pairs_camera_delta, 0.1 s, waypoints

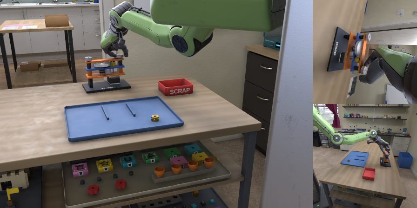R -139 -188 1225, 35 43 83, -92 -1 39, 19, tips 15 22 124, 15 71 125, 6 43 73, -10 40 66. Base. Camera 1245, -1 -93 -36

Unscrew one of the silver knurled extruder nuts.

rotation rx=-1.3 ry=+1.4 rz=+1.3 grip=-1 thumb thumb_x=+0 thumb_y=+0 thumb_z=+0 index index_x=+0 index_y=-1 index_z=+0 middle middle_x=+0 middle_y=+1 middle_z=+1 ring ring_x=+0 ring_y=+0 ring_z=+0 | base forward=+0 left=+0 turn_left=+0.0
